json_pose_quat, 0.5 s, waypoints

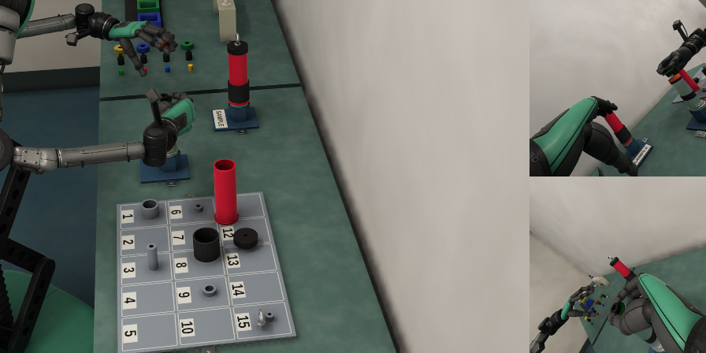R 308 -379 191, 45 88 -12, 89 -46 -2, 7, tips 15 31 124, 15 62 125, 6 44 65, -10 42 57, -22 41 52. L 476 -207 160, 10 -71 -70, -9 70 -71, 96, tips 15 12 123, 21 -106 124, 4 -106 125, -12 -107 122, -28 -104 102. Base. Camera -990 -1535 1184, 68 46 -58, 56 -83 0
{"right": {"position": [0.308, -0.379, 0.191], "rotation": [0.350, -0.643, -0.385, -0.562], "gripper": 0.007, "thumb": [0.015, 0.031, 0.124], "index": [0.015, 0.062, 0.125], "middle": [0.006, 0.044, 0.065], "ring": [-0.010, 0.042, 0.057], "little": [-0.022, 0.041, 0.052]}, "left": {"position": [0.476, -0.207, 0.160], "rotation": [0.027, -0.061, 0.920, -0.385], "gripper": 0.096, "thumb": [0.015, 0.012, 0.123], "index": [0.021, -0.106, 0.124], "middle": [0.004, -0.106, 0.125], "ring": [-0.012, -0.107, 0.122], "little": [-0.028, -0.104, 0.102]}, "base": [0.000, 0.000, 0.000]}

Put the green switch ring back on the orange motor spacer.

{"right": {"position": [0.306, -0.380, 0.185], "rotation": [0.350, -0.643, -0.386, -0.561], "gripper": 0.000, "thumb": [0.016, 0.039, 0.122], "index": [0.016, 0.055, 0.123], "ring": [-0.010, 0.043, 0.057], "little": [-0.021, 0.041, 0.052]}, "left": {"position": [0.477, -0.206, 0.159], "rotation": [0.029, -0.065, 0.920, -0.385]}}
